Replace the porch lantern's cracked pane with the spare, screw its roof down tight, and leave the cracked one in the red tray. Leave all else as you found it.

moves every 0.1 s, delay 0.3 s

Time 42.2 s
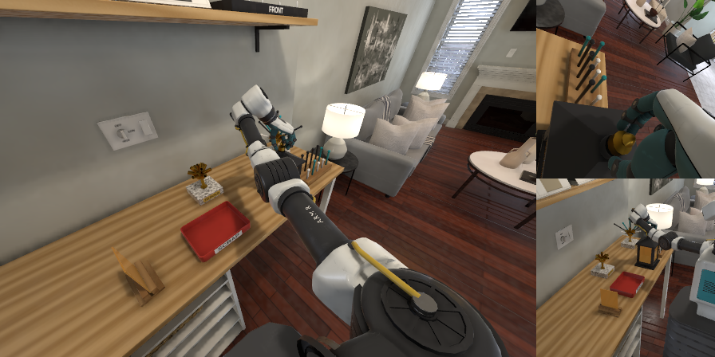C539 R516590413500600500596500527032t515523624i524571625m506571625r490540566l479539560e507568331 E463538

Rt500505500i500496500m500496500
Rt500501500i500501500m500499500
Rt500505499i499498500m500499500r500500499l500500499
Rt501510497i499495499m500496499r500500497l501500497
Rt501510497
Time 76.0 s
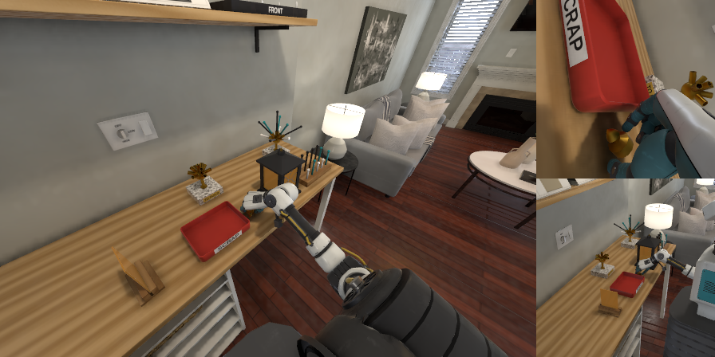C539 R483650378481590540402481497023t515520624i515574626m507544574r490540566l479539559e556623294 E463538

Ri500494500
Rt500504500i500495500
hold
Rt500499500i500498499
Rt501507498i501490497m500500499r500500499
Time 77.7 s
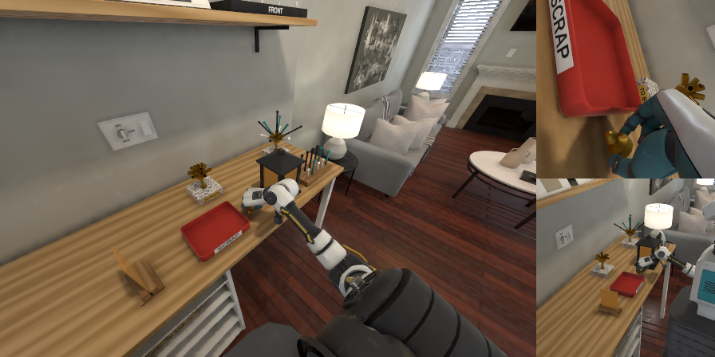C539 R483643378483590539402481501013t515526624i516564625m507544566r490541558l479540553e556621297 E463538

R504494500481526504500
R506496499480527506500
R507497499481527507500t503523493r499501499
R507497499482527509500
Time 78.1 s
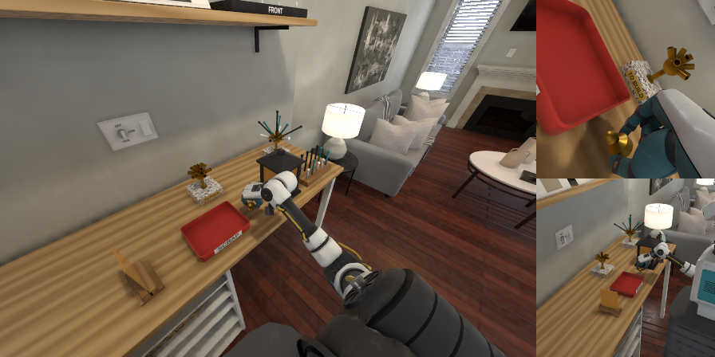C539 R485639377490597521408483535013t515526624i516564625m507544563r490541557l478541552e553622298 E463538

R507498498484527510500
R508499497485528512500
R509501497486528514500
R509502497487528516500
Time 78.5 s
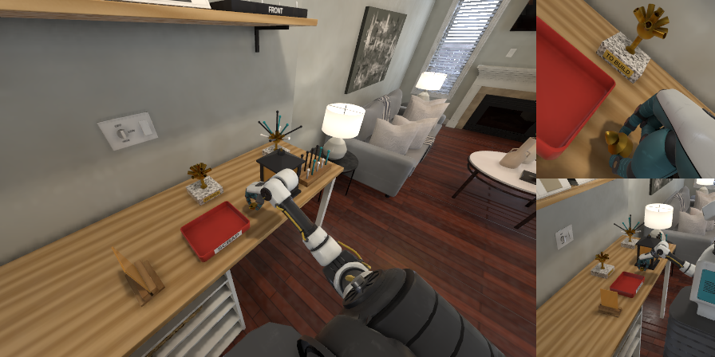C539 R487639377483599500429488570013t515526624i516564625m507545563r490542556l478541551e555622297 E463538

R509504497489527517500
R508505497491527518500
R508506496493527519500
R508508496495527519500
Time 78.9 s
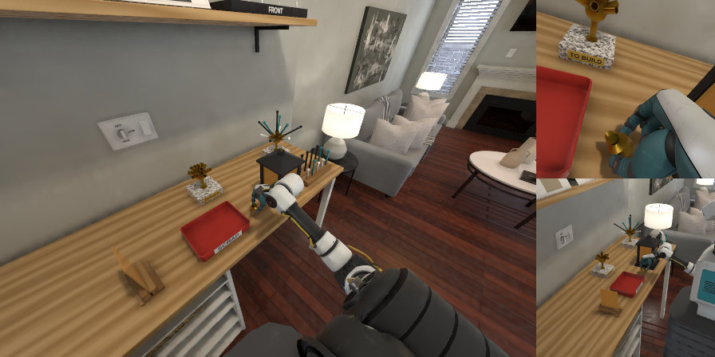C539 R490640376465593492459492591013t515526624i516564625m507545563r490542556l478541551e561621294 E463538

R507509496497526519500
R505508496498523517500
R504507497499518513500
R502504498500511508500t504524493i502479493r500501500
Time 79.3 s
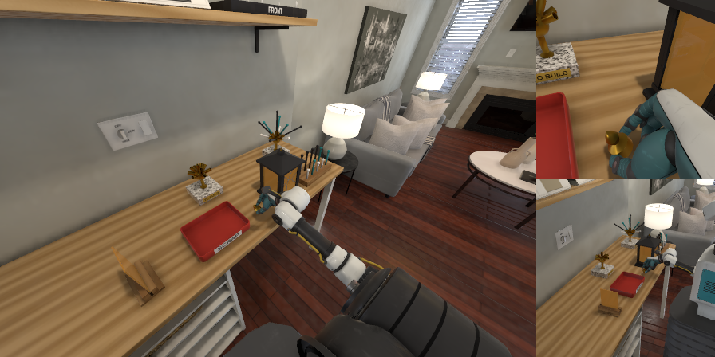C539 R493643375438578503501497600013t515526624i516564625m507545563r490542556l478541551e568624282 E463538

R500501499500505504500
hold
Rt502521493i503480493
Rt501517495i503482494
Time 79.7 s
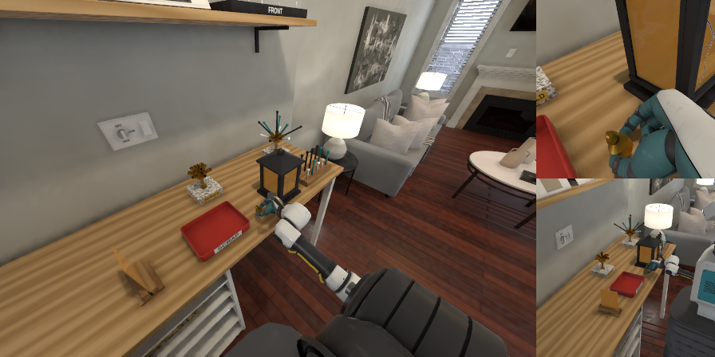C539 R494645375428568517523500597013t516527624i515565625m507545563r490543556l478541551e567627276 E463538

Rt501514496i503484495
Rt501513496i502486496
R499501499i502487496
R499505499t501515496i502485496
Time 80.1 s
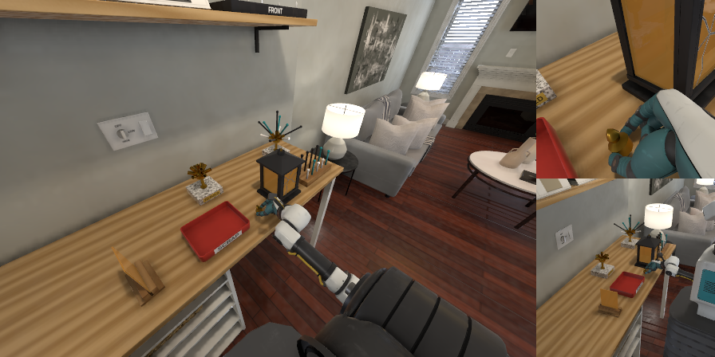C539 R494645375428567517523500597013t516527624i515565626m507545563r490543556l478541551e567627276 E463538

R500507499t501521494i503480493
R500507499t501522493i504478492
R499506500t501523493i504477492
R499506500
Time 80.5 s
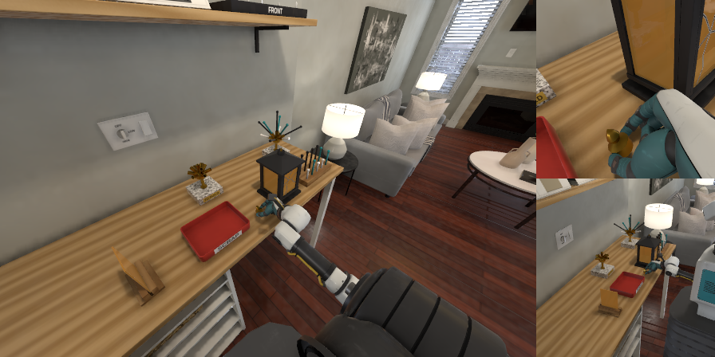C539 R494647375428567517523500597013t516527624i515565626m507545563r490543556l478541551e566628275 E463538

R499503499
R501502498
R502501498t502522494i503479493
R502501499t502520494i503480493
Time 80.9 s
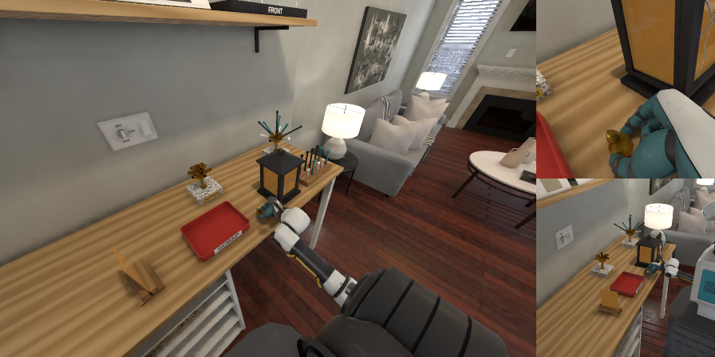C539 R494650375428567517523500597013t515527624i515565625m507545563r490543556l478541551e565628274 E463538

R501501499i503481494
Rt502518495i503482495
Rt501517495i503483495
Rt501516496
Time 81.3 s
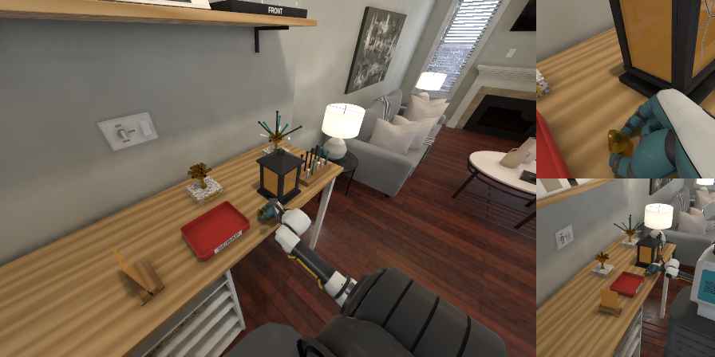C539 R495651375428567517523500597013t515527624i515565625m507545563r490543556l478541551e566628274 E463538

Rt500514496i502485495
Rt500510497i501489497
Rt500504499i500496499
R499498500t500499500i500502500
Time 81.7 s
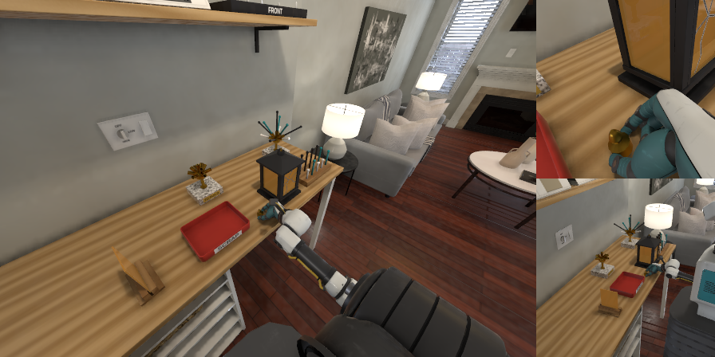C539 R495651375428567517523500597013t516527624i515565626m507545563r490543556l478541551e566628274 E463538

R499497500t500498500i500504500
Rt500496500i500505500
R498496500t500490500i500511500m500499505r500498503l500499501
R499495499t500493500i500508500m500498507r500497504l501498505
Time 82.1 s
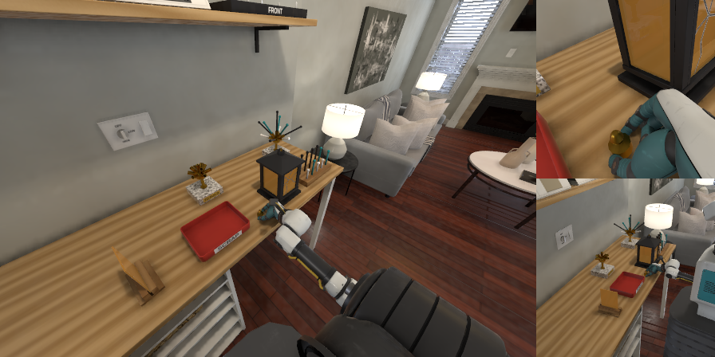C539 R495651375428567517523500597015t515525624i515566626m507545563r490543556l478541551e566628274 E463538

R503487498t500496500m500498507r500498506
R507477497m499500506r500499505
R508469497m499501504r500499503l500500502
R506464496500499499500m500501503r500500502l500500502
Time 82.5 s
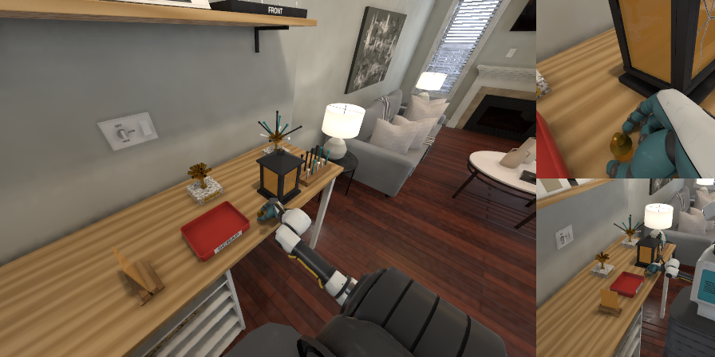C539 R495650375428567517523500597027t515517624i515576626m507543567r490541559l478540553e567628274 E463538

R498460493499496496500r500500502
R489456491499492493500i500499500m500500501l500500502
R481454493499488490500r500500502
R479456495499486488500
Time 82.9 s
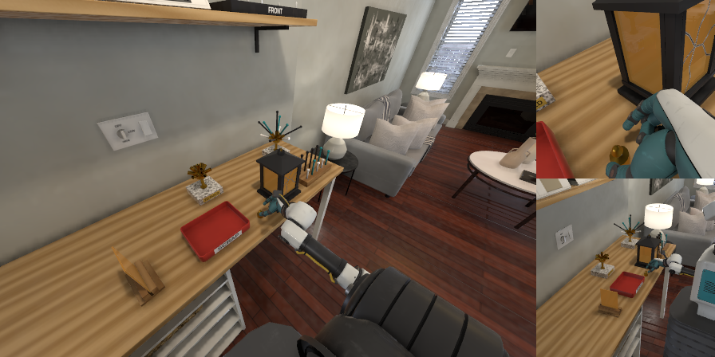C539 R498637373429568517523500597028t515517624i515577626m506543573r490540564l478539558e578619280 E463538

R481464497499487488500l501500501
R486473498499489490500
R492485499499493494500
hold
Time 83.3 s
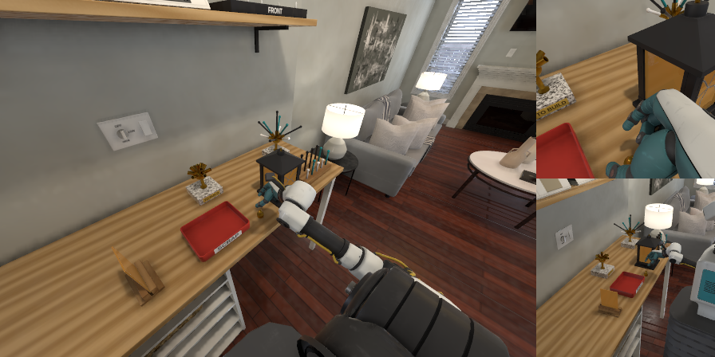C539 R493622371435576506509499600028t515517624i515576626m506543574r490540566l478539559e576616290 E463538

hold
hold
hold
Ri500502500m500500501
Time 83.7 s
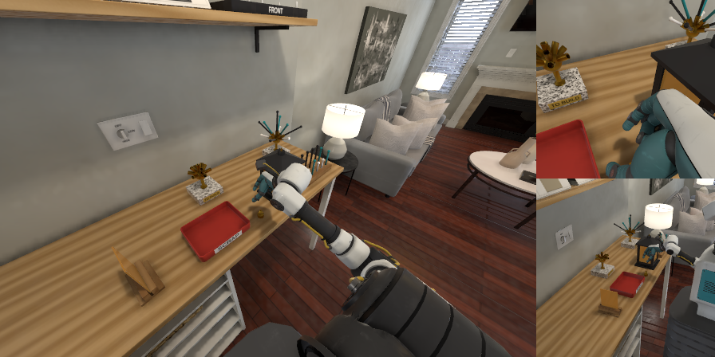C539 R490616370443582499498500600028t515517624i515576626m506543574r490540566l479539560e570615296 E463538

Rt500494501i501509501m499501512
Rt500483501i502517501m499511532
Rt500476499i505521500m498540546
Rt500478498i504517499m501559537
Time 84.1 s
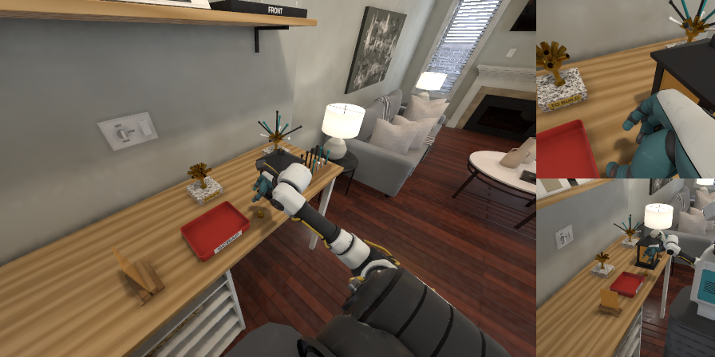C539 R490616370443582499498500600029t515517624i515577626m506543575r490540566l479539560e570615296 E463538

Ri503512497m501544517
Ri504506498m502527502
Ri504504499
hold
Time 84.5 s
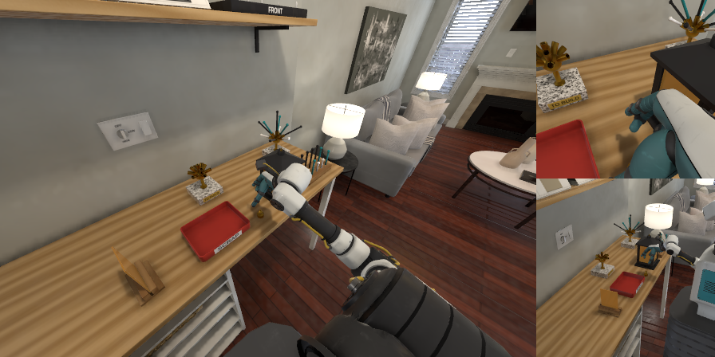C539 R490616370443582499498500600094t515489623i520602625m505596626r490540566l479539560e570615296 E463538

Rm500502500
hold
hold
R499489511500494495500t500516501i500488501m500488500
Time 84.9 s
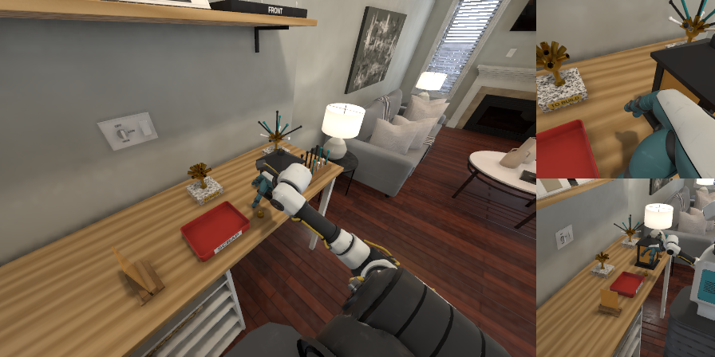C539 R490616370443582499498500600096t515488623i524605624m507606625r490540566l479539560e570616296 E463538

R499479523501488490500
R502468535502482485500t500513500i500488500m500488500
R507464540504479483500t500511500i500490500m500488500
R513460543505477482500t500514500i500489500m500488500
R520461542506477482500t500512500i500489500m500488500
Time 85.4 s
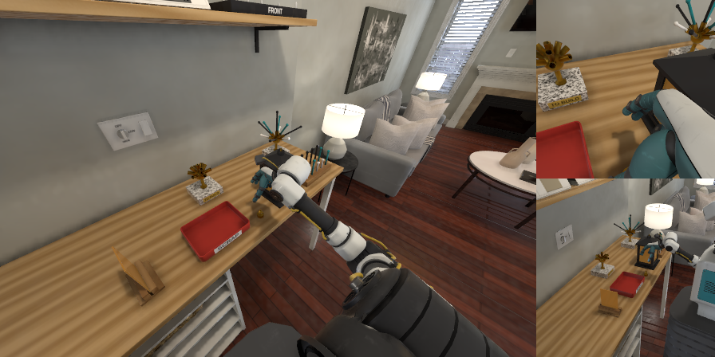C539 R490611376450587494488500599077t515503624i524594626m506595625r490540566l479539560e563611307 E463538

R526463540508478484500t500505500i500490500m500489500
R530467539509479485500t500502500i500495500m500495500
R533471539510480486500t500499500i500499500m500499500
R533476536510482488500t500506499i500497499m500497499r500500499l500500499
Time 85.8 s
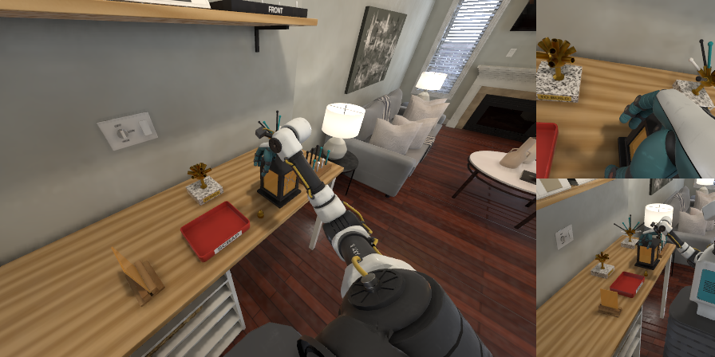C539 R497598391473595488461501592052t515515624i524582626m506583625r490540566l479539560e552601319 E463538

R528482529508486491500t500502500i500498500m500498500r500501500l500499500
R521487520506490493500t500507499i500495499m500495499r500500499l500500499
R511493510504494496500t500499500i500500501m500500501r500500501l500500501
Ri500501500m500501500r500500501
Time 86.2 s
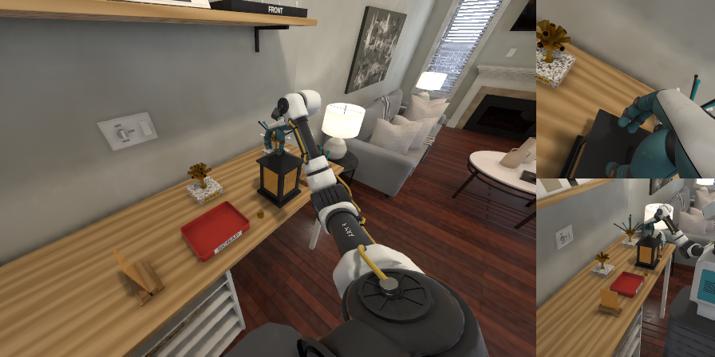C539 R512587408495600496435500576042t515519624i524576625m506576625r490540566l479539559e542583331 E463538

Rr500500501
hold
Rr500500499
R500504498l500500499
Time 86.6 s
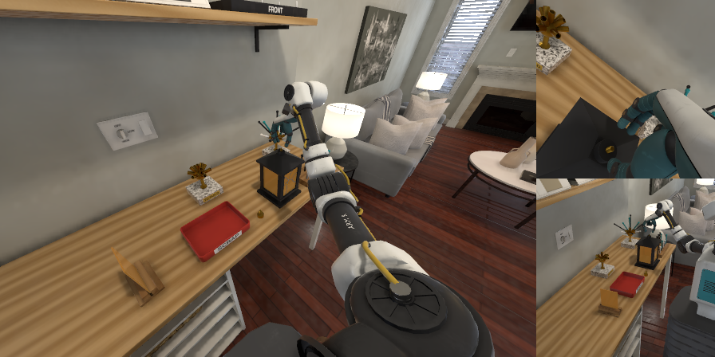C539 R516585413500600500430500571040t515520624i524575625m506575625r490540567l479539560e541580332 E463538

R500515498501501500500
R500523497
R500523498
R500516498
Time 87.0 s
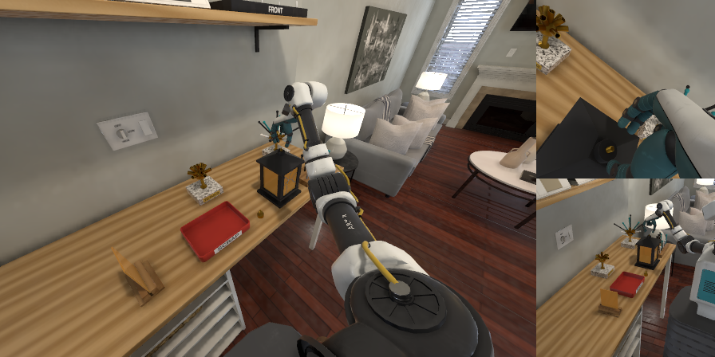C539 R516586413500600500430500571042t515519624i524575625m506575625r490540566l478539560e543582331 E463538

R499508498
hold
hold
hold
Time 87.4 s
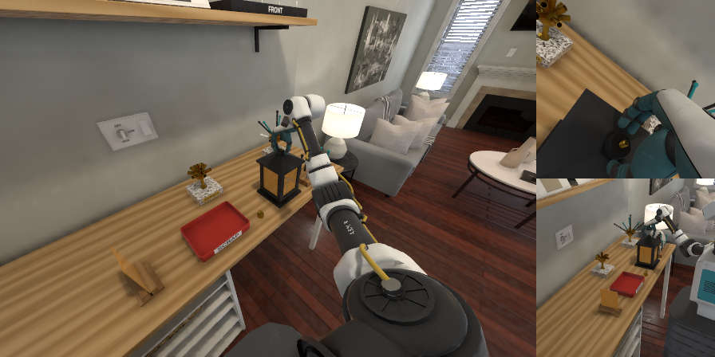C539 R516595413500600500431500572042t515519624i524575625m506576625r490540566l478539559e545586329 E463538

hold
hold
R500497498
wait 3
Rt500505500i500495500m500494500
R500498498t500501500i500499500m500499500
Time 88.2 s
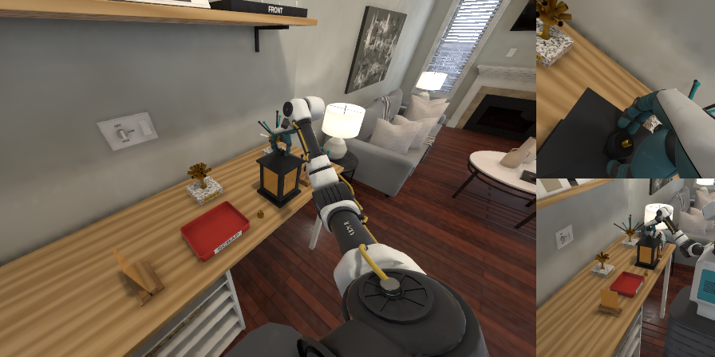C539 R516595413500600501430500572042t515519624i524575625m506576625r490540566l478539559e545587329 E463538

Rt500508499i500497499m500497499r500500499l501500499
Rt500503500i500496500m500495500r500500501l501500500
Ri500496500m500496500
Rt500497501i500497501m500496501r500500501l500500501
Ri500496500m500496500
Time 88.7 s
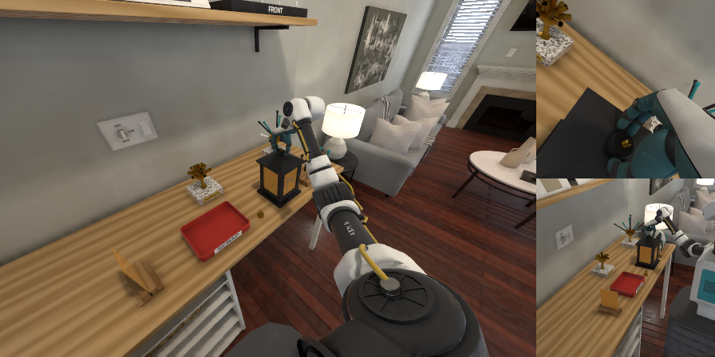C539 R516595413500600501430500572036t515522624i524573625m506573625r490540566l479539559e545587329 E463538

Ri500496500
Rt500509499i500497499m500497499r500500499l500500499
Rt501517496i499495498m500494497r500500497l500500497
Rt502521495i499493498m499492497l501500497
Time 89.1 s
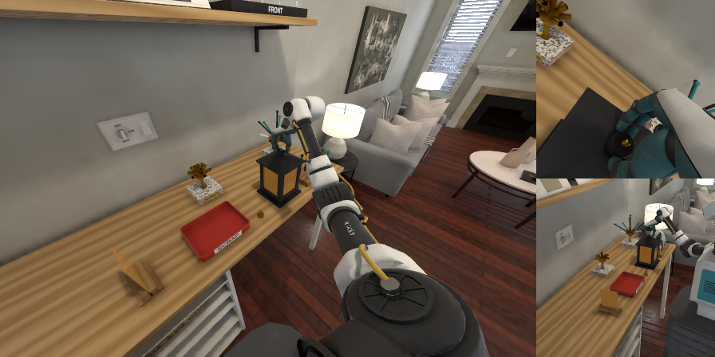C539 R516595413500600501431500572030t515522624i524568625m506567625r490540566l479539560e545587329 E463538

Rt501515496i499494498m499493497r500500497
R500496498t501515496i499493498m500492497r500500497l501501497
R500488498t500512497i499494499m500493498r500500497
R500478498r500500497l500500498
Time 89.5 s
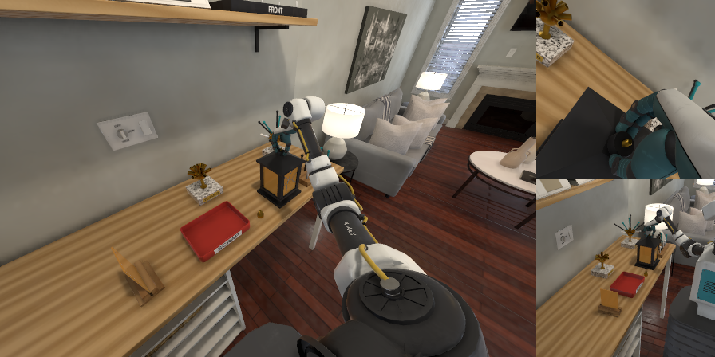C539 R516595413500600500430500572024t515527624i524565625m506566625r490540564l479539557e545587329 E463538

R499468498t501514496m500492497r500500497l500500498
R499463497t501516496i499492498m500491497l500500498
R500461497t501518495i499491497m500490496r500501497l500501498
R499464497
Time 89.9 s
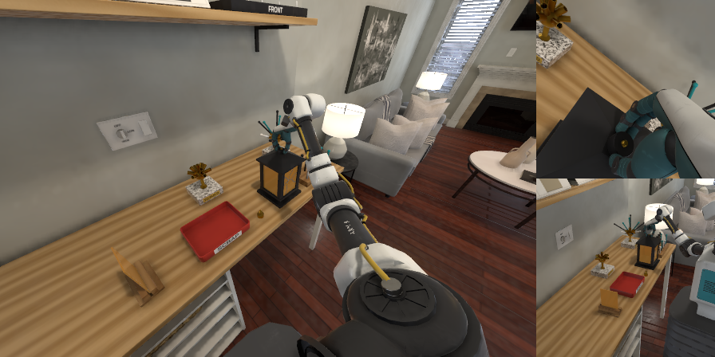C539 R516592413500600500431500572024t515526624i523565625m506566625r490540561l479540554e544585329 E463538

R489471493t501519495i499491498m499489496l500501499
R477479488i499491498r500501499l500501499
R463487481
R452492476501499501500
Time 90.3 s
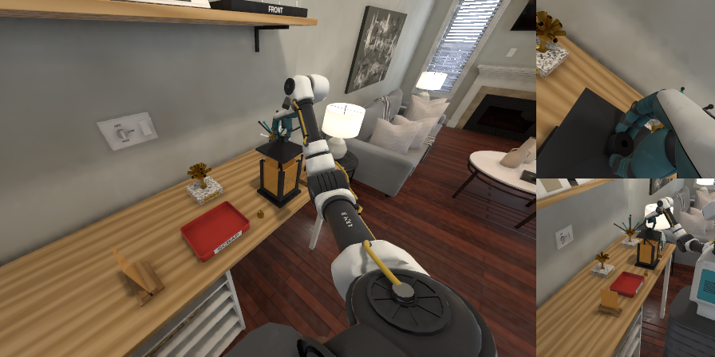C539 R516577412500600501431499572023t515527624i524564625m506566625r490541557l479541552e538576333 E463538

R445497474500498501500t502517495i499493497m500490496r499502499
R445498474t502516496i499494498m500491497
R445500474500499500500t502514496m500492497
R445500474500499500500t502516496m500491497
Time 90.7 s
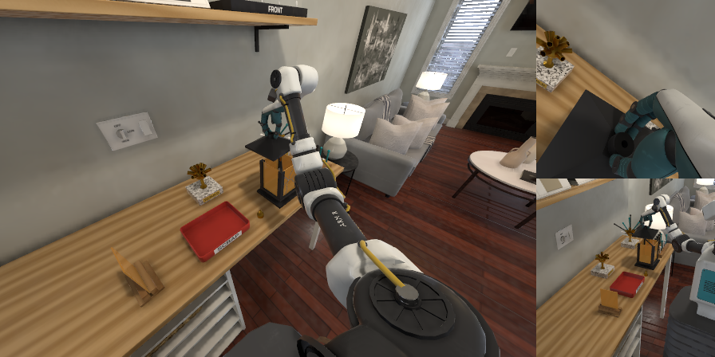C539 R503573406499600501430499572023t515526624i524564625m506565625r490541557l478542551e530578332 E463538

R445500475499498500500t501516496
R445500475i499493498
R445502475499498500500
R444503475
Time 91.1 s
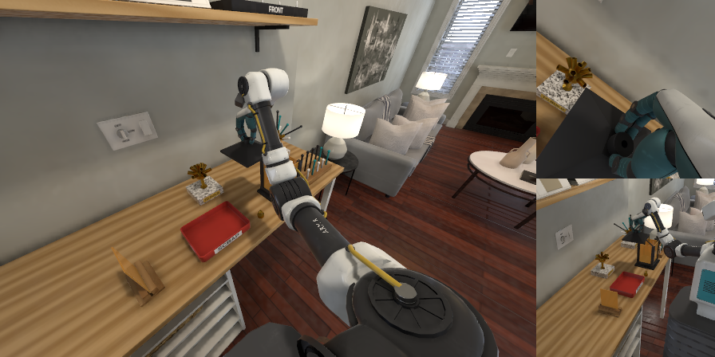C539 R478574396499600501429499570023t515526624i524564625m506565625r490543556l478542551e509583327 E463538

R444503475499499500500t501514496i499494498
R445504476499499500500
R446506477499498500500m500492497
R446509477t501515496m500491496
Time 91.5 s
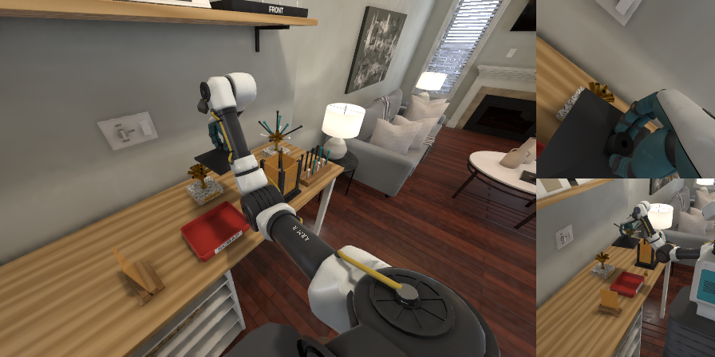C539 R456576387499600499427500569023t515526624i524564625m506565626r490543556l478542551e492583319 E463538

R445512478499498499500t502519495i498492498m500490496
R446515479m499489496
R448521480500498500500t502520495
R452527483500497500500
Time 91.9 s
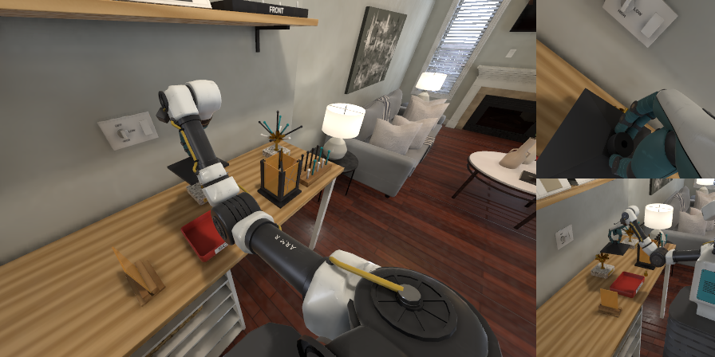C539 R437580379499600498426501567024t515526624i524564625m506565625r490543556l478542551e482582312 E463538

R457536487500497500500t502517495m500490496
R464542491501498500500t501514496i499494498m500492497
R474550496501498501500t501511497i500495499m500493497
R483554500502498501500t500510498i500496499m500494498
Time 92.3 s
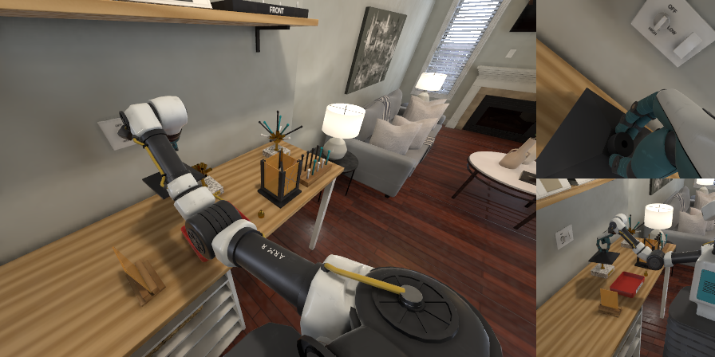C539 R413590372501600496424503564023t515527625i523564625m506565626r490543556l478542551e472579302 E463538

R492555504502498501500
R498553506502498501500m500493497
R502542506502499501500
R502529504t501509498i499497499m500494498
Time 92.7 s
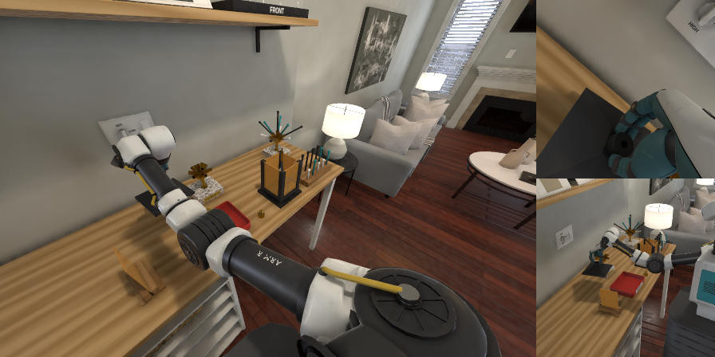C539 R403611371501600498422502562024t515526625i524564625m506565626r490543556l478542551e472584299 E463538

R501514501m500495498
R501503499501500500500
Rt500509498
Rt500510497m500494497
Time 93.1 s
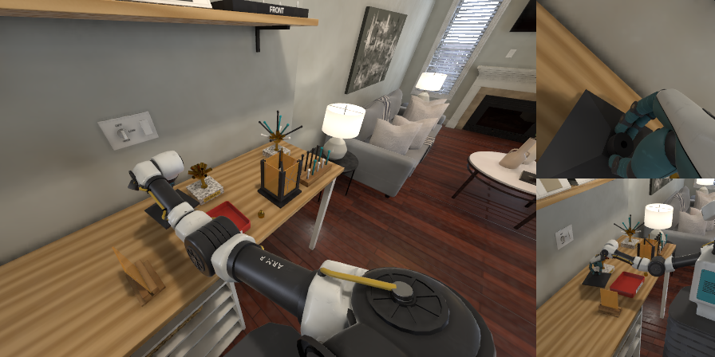C539 R403628373500600499421500561024t515526625i524564625m506565626r490543556l478542551e474587299 E463538

R500497499t500511497i499496499m500493497
Rt500512497i499495499
R500497499t501516496i499493498m500491496
Rt501519495i499492498m499489496
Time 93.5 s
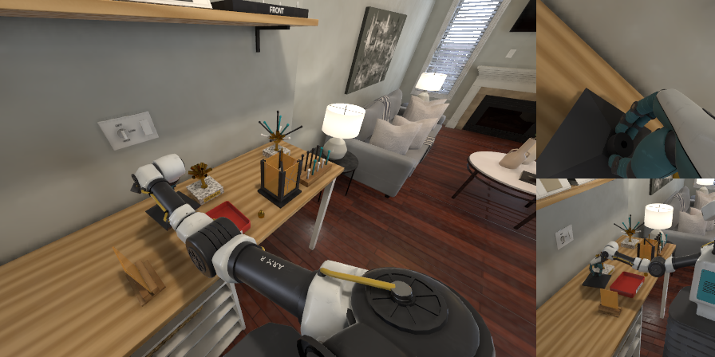C539 R404628373500600500421500561024t515526625i523565625m506566626r490543556l478542551e474588299 E463538

R500503498t502520494i499492497
R500514498
R500522498t501518495i499493498
R500522498
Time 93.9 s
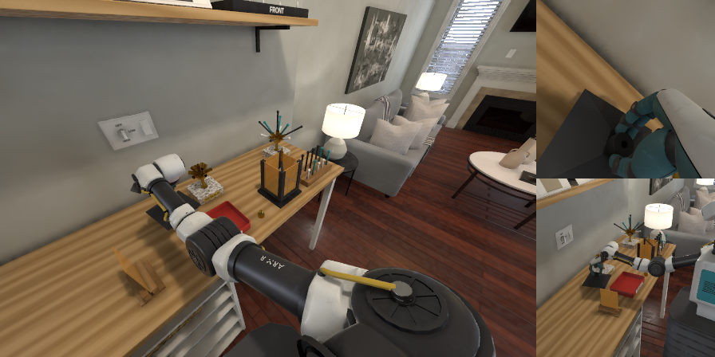C539 R403629374500600500421500561023t515526624i523564625m506565625r490543556l478542551e474588299 E463538

R500517498
R501512498
R501506498
Rt501516496i499493498m500490496
